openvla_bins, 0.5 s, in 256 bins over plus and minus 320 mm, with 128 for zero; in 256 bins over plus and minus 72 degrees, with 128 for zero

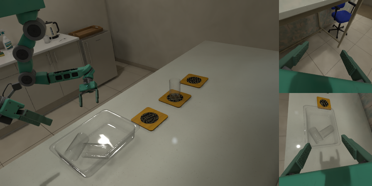R -345 103 746, 68 43 59, 69 -13 -71, 98. L -326 64 1360, 14 89 -43, -96 23 17, 103. Base. Camera 1731, -10 -85 -53

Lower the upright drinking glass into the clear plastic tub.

130 132 129 68 97 93 88 137 97 106 156 196 89 235 128 128 128
